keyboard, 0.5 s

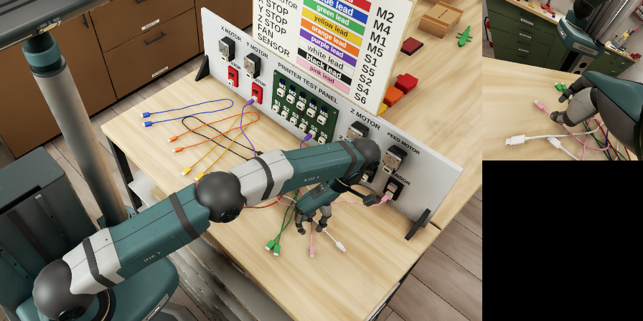R 167 956 535, 4 97 -23, -99 0 -15, 13, tips 15 27 125, 15 67 125, 6 43 74. Base. Camera 1009, -1 78 62, 100 1 0

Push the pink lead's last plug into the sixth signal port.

> d1 f17 s21 k1 e4 x1
